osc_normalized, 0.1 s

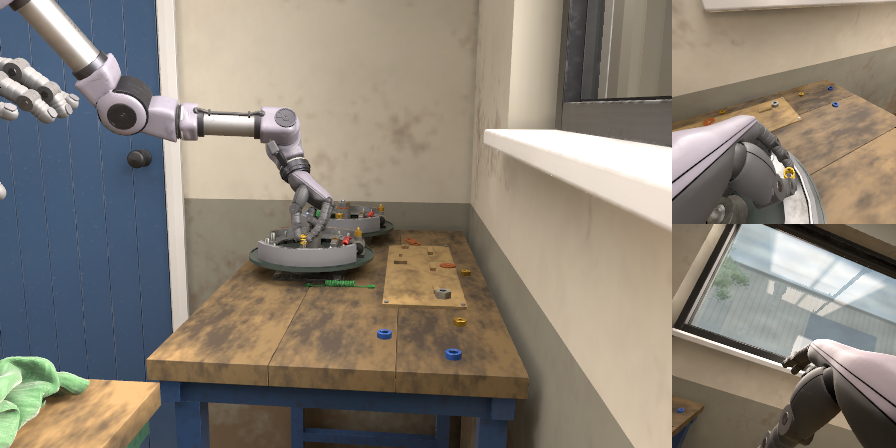R 381 -256 310, 70 26 -67, 71 -17 68, 96, tips 15 -12 123, 26 105 124, 5 106 125, -16 106 122, -40 102 103. L 533 406 93, -19 -45 -87, -98 13 14, 3, tips 15 -34 124, 21 -57 125, 5 -45 63, -12 -42 56, -28 -40 51. Base. Camera 716 -780 346, -10 98 -19, 99 10 0

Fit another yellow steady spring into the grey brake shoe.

[0.000, 0.000, 0.000, 0.000, 0.000, 0.000, -1.00, 0.000, 0.000, 0.000, 0.000, 0.000, 0.000, 0.000, 0.000, 0.000, 0.000, 0.000, 0.000, 0.000, 0.000, 0.000, 0.001, 0.000, -0.015, 0.000, 0.000, 0.000, 0.99, 0.000, 0.000, 0.000, 0.000, 0.000, 0.000, 0.000, 0.000, 0.000, 0.000, 0.000, 0.000, 0.000, 0.000, 0.000, 0.000, 0.000, 0.000]
